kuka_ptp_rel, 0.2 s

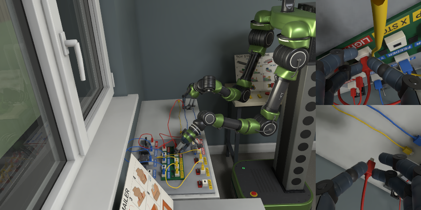R joints -41 24 100 115 100 77, 589 18 149, 46 -12 -88, -46 81 -35, 9, tips 0 -10 145, 12 23 146, -12 11 143. L joints 12 9 105 160 57 56, 649 349 45, 53 -10 -84, 51 83 22, 8, tips 0 7 143, 12 -23 147, -12 -13 146. Torso joints 491. Base. Camera 651 1489 877, 6 -90 -44, -100 -3 -8

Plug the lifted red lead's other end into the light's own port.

R: GRIP(0.0)
L: PTP_REL {A1 0.01, A2 0.14, A3 0.38, A4 0.12, A5 0.48, A6 -0.22}
L: GRIP(15.1)
L: SET_thumb({thumb_x 0.0, thumb_y 28.6, thumb_z 10.0})
L: SET_index({index_x 0.0, index_y 7.1, index_z 0.0})
L: SET_middle({middle_x 0.0, middle_y -28.6, middle_z 12.8})
